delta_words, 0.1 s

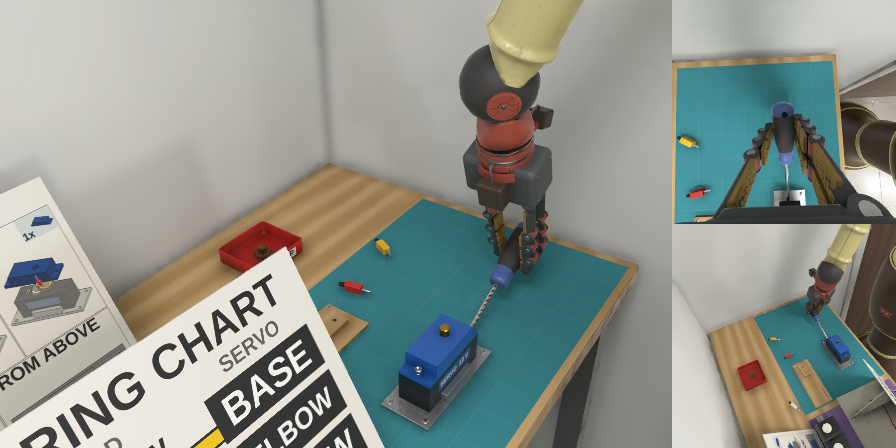R 212 537 741, 20 95 25, 78 0 -62, 33. Camera 613, -3 55 84, 100 5 0

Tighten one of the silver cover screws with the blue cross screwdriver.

R left 8 up 20 near 12 tipnear 3 tipleft 2 close 5
